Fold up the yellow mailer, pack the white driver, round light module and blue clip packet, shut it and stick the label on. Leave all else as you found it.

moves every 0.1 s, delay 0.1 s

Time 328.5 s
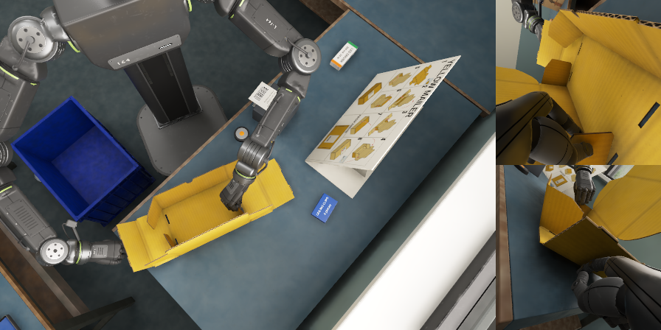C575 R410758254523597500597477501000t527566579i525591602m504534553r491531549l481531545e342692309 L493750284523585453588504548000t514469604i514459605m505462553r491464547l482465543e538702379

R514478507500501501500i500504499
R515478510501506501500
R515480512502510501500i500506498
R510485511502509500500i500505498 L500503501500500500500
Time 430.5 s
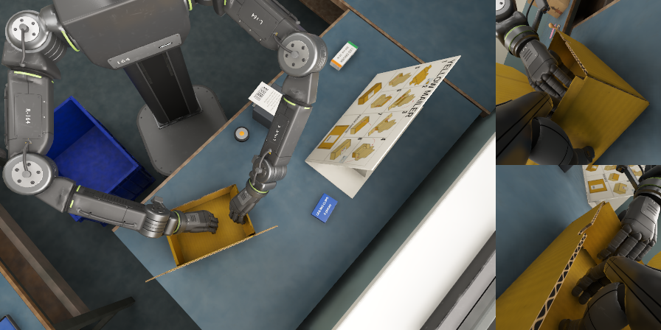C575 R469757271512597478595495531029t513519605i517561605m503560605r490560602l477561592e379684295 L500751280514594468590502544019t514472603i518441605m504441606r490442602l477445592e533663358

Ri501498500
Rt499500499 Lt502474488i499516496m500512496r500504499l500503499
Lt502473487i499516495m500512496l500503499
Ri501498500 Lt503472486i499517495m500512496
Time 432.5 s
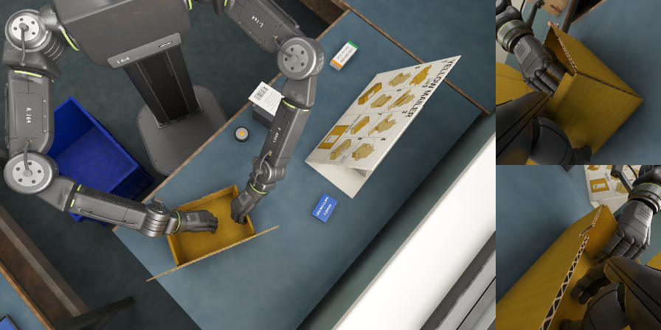C575 R469758271511597478595496532028t513519604i518559605m503560605r490560602l477561592e380684295 L500756280513593467590503544012t512470603i517447605m503446605r490445602l477447591e533668358

Rt500500501 L499510502m500503499
Lt504489497i500501500
Lm500502500
hold
hold
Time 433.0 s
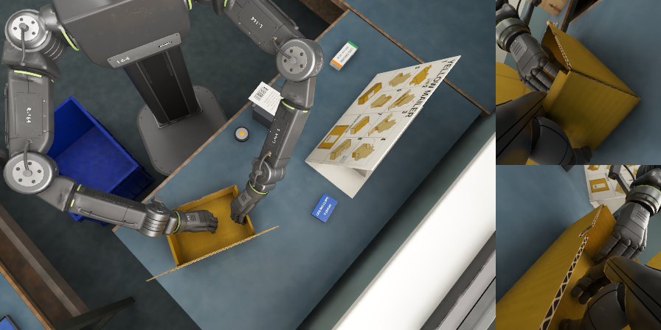C575 R469758271511597477595496532028t513520605i518560605m503560605r490560602l477561592e380684295 L500757280514593467590503544012t511471603i518446605m503446604r490445602l477446592e532669357

Rt500499500 Lt505486495i500503499m500503499
L500506502t506484494i500504499m501504499
hold
Lt506483494i500504499
Rt499499500 L499506502t506484494m500504499l500502500
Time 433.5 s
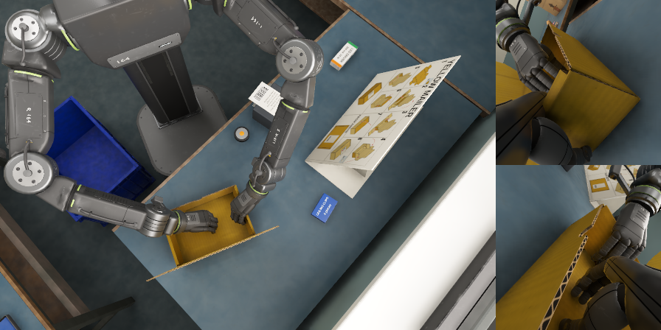C575 R469758271511597477595496532028t513519605i518560605m503560605r490560602l477561592e380684295 L500757280514593467590502544011t512470603i518447604m503446604r490445602l477446592e532668357

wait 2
L499507502t506487495i499503499
L499508502t506488496i499502500m500503500
L499509502t506489496i500501500
Lt506489497m500502500
L499510502t502490497i500504499m500503499
Lr499501500
L500510502
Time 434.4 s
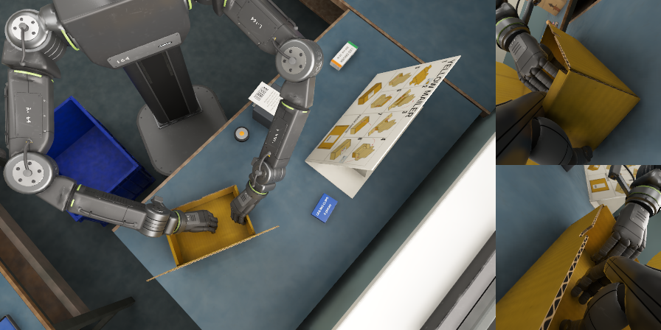C575 R469758271511597477595496532028t512519605i518560605m503560605r490560602l477561592e380684295 L500757280514593467590502545011t512471603i517447605m503447605r490446602l477447592e532669357

Rt501499499 L500510502
Lt503490497r500501500
hold
Rt501499500
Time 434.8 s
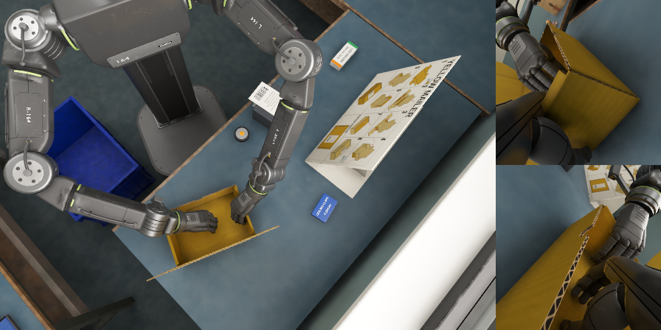C575 R469758271511597477595496532028t512519604i518560605m503560605r490560602l477561592e380684295 L500757280514594468589502545010t511471603i517449604m503448604r489447602l477448592e532669357

hold
hold
Rt500500501 L500511502t503487496i500504499r500501500
Lt503486495m500503499
L500512502t503485495i500505498m500504499
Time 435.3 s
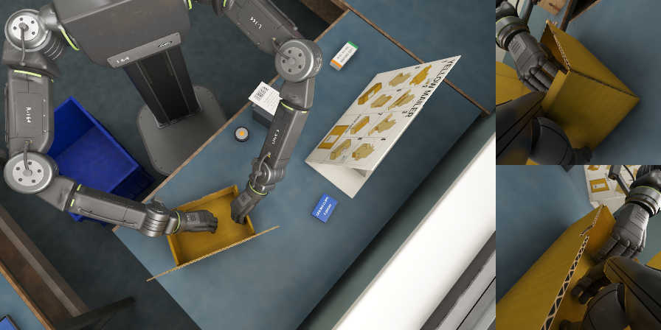C575 R469758271511597477595496532029t513518604i518560605m503560605r490560602l477561592e380684295 L500757280514594468589502545010t511471603i517449604m503448604r489447602l477448592e532669357

Lr500502500
L499513501
Li500503499
Lr500502500
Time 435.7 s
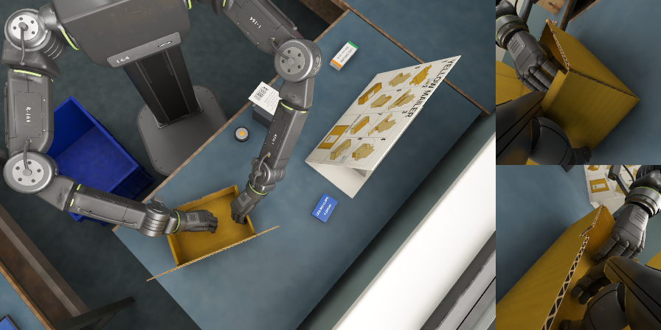C575 R469757271511597477595496532028t512519604i518560605m503560605r490560602l477561592e380684295 L500757280514594468589502545008t511471603i517451603m503450604r489448602l477448592e532669357

L500513502
hold
Rt501500500 Lr500502499
hold
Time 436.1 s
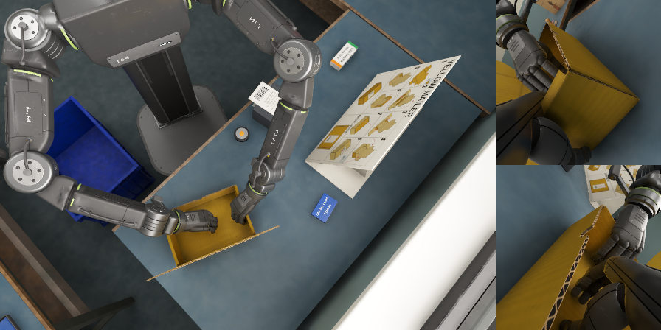C575 R469757271511597477595496532028t512519605i518560605m503560605r490560602l477561592e380684295 L500757280515594469589501545007t511470603i517452603m503450604r489449602l477448592e532669356

hold
hold
Lt503488496i500501500m501501500
L499513501t503489497i500500501m501500500
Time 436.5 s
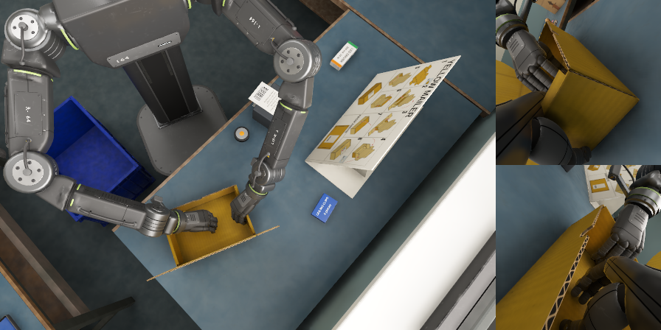C575 R468757271511597477595496532028t512519604i518560605m503560605r490560602l477561592e380684295 L500757280515594469589501545006t511470603i517452603m503451604r489450602l477448592e531669356

L499514501t503490497r500501500
Lt503491497i500499500
hold
L500514502t503491498
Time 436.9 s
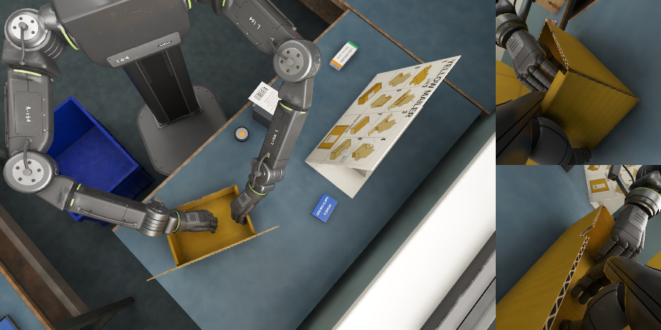C575 R469757271511597477595496532028t512519604i518560605m503560605r490560602l477561592e380684295 L500758280515594469589501545007t510471603i517452604m504451604r489450602l477448592e531669356

L500514502t503491498
Lm500499500
Rt501500501 Li500499500
hold
Lt503491497
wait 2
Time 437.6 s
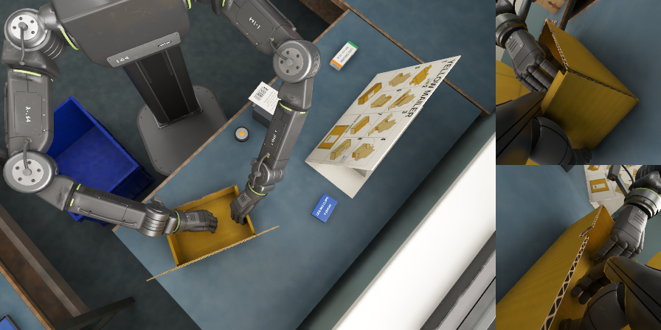C575 R468757271511597477595496532028t513520605i518560605m503560605r490560602l477561592e380684295 L499758280515594469589501545010t510472603i517450604m504450604r489450602l477448592e531669356

Rt501499500 L501513502t504486495i500503499m500502499r501501500
Lt504481493i500506498m500503499r501502499l500501500
Rt501499499 Lt504480492
L501513502
Lm500502500
Ll500501500
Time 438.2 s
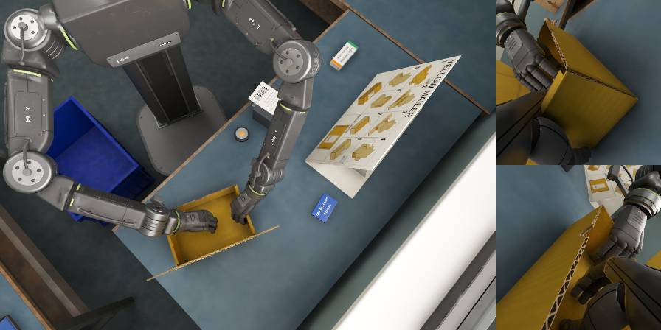C575 R468757271511597477595496532028t513519604i518560605m503560605r490560602l477561592e380684295 L500758280515594469589501546005t510470603i517453603m504451603r490451601l477449592e531669356

L500513502
hold
hold
Ll500501500
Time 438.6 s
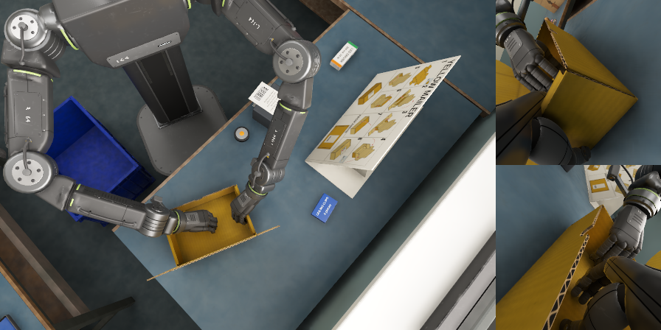C575 R468757271511597477595496532028t513519604i518560605m503560605r490560602l477561592e380684295 L500758280515594469589501546005t510470603i517453603m504452604r490450602l477450592e531669356

Lt504483494r500501500
Rt501499501 Lt504484494i500502499m500501499
L500514502t504485495i500502500
L500515502i500501500
Lt504486495m500501500
L501516502
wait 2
Rt501498500 Lt504486496
hold
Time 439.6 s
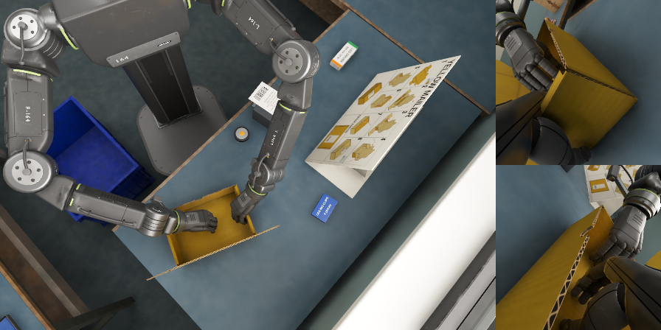C575 R468757271512597477595496532028t512519604i518560605m503560605r490560602l477561592e380684295 L500758280515594469589501546006t510470603i517453603m504451604r490450602l477450592e531669356

hold
L500510502t502493498i500501500
L500505502t500500499i500501500m500501500r500501500
Rt502498500 L500501502t500501500i500499500m500499500r500499500l500499500
L500497502t500501500i500498500m500498500r500498500l500498500
L500495502t500501500i500497500m500497500r500496500l500497500
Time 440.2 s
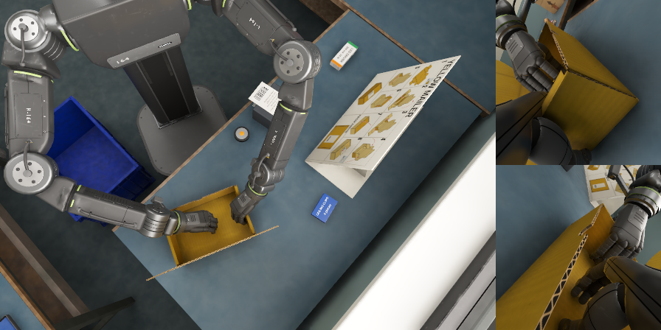C575 R469758271511597478595496531028t514519604i518560605m503560605r490560602l477561592e380684295 L499758280515594469589501545009t510473604i517453603m504451604r490450602l477450592e531668356

Rt499498501 L500493502t500502499i500497500m500496500r500496500l500496500
L500492502t501506500i500494501m500493501r500493500l500492500
L499493502t502506501i500493502r500494500l500492500
Rt498499500 L499495501i500494502m500495501
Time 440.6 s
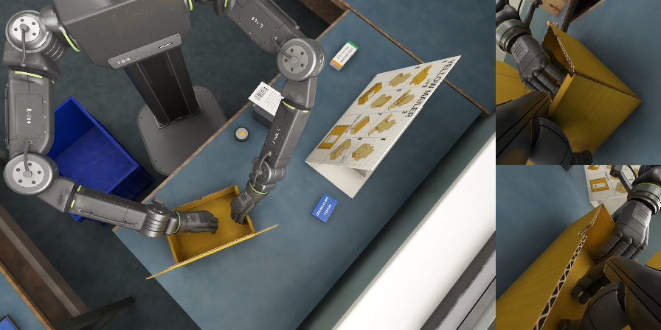C575 R469757271511597477595496532029t514518605i518560605m503560605r490560602l477561592e380684295 L500756280514594468590502544018t510476603i517448604m504445604r490444602l477443592e533667357

Lt502502501i500496501
hold
L500500501i500498500
Li500499500
Rt499500500
hold
